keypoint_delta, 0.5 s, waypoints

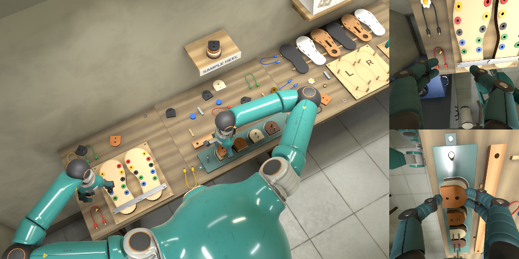R 36 1401 648, -2 100 1, -46 -2 89, 42, tips 0 -31 145, 12 29 146, -12 29 146. L -424 1332 448, 0 100 0, 95 0 30, 59, tips 0 39 146, 12 -37 147, -12 -38 147. Base. Camera 1475, -5 88 47, 100 6 0

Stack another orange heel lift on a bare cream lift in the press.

R498504502495501514509501488t500510498i500492498m500492498 L500500500496500499504500501t500500500i500500500m500500500 B500500500
